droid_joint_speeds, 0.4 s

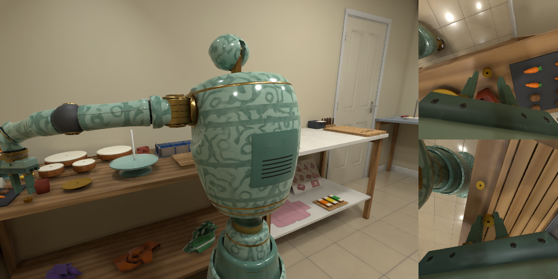R joints 81 16 -75 120 131 -135 31, 348 -22 957, -1 1 -100, 86 51 0, 23. L joints 97 85 -106 42 131 -93 134, 315 767 899, -1 0 -100, 50 87 0, 42. Torso joints 293. Base. Camera -572 416 1222, 89 -40 -22, -42 -91 -3

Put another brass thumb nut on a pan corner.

[0.00, 0.00, 0.00, 0.00, 0.00, 0.00, 0.00, 1.00, -0.28, -0.09, -0.08, -0.10, 0.18, 0.28, -0.19, 0.62, 0.000, 0.000, 0.000, 0.000]
